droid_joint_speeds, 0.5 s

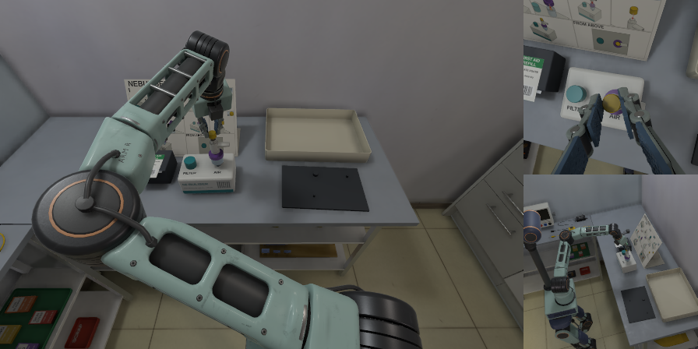R joints -78 70 -97 93 -94 -79 135, 569 303 244, 35 18 -92, 46 -89 0, 24. Torso joints 406. Head 1 49. Camera -2 137 690, 66 1 -75, 2 -100 0

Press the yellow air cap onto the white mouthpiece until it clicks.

[0.01, 0.01, 0.01, -0.02, -0.01, 0.00, 0.02, 1.00, 0.000, 0.00, 0.00]
